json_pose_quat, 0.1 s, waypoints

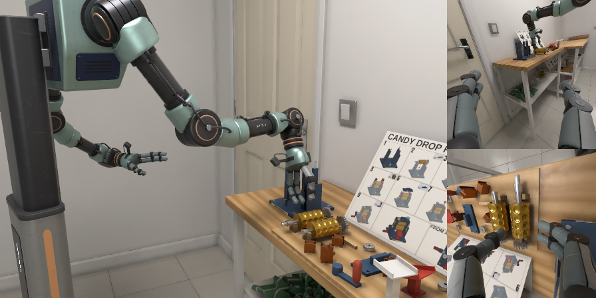R 519 -423 940, -14 -42 -90, 25 86 -44, 52, tips 0 -35 145, 12 34 146, -12 34 146. L 376 229 931, 44 -90 -2, -88 -43 -20, 126, tips 0 75 145, 12 -74 147, -12 -74 147. Base. Camera -316 -1098 1339, 60 76 -23, 78 -62 -2
{"right": {"position": [0.519, -0.423, 0.940], "rotation": [0.041, -0.141, -0.963, 0.224], "gripper": 0.052, "thumb": [0.000, -0.035, 0.145], "index": [0.012, 0.034, 0.146], "middle": [-0.012, 0.034, 0.146]}, "left": {"position": [0.376, 0.229, 0.931], "rotation": [0.308, 0.564, -0.438, 0.628], "gripper": 0.126, "thumb": [0.000, 0.075, 0.145], "index": [0.012, -0.074, 0.147], "middle": [-0.012, -0.074, 0.147]}, "base": [0.000, 0.000, 0.000]}

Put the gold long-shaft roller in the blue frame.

{"right": {"position": [0.520, -0.426, 0.934], "rotation": [0.034, -0.130, -0.963, 0.234], "gripper": 0.053, "thumb": [0.000, -0.036, 0.146]}, "left": {"position": [0.374, 0.226, 0.930], "rotation": [0.306, 0.564, -0.441, 0.627]}}
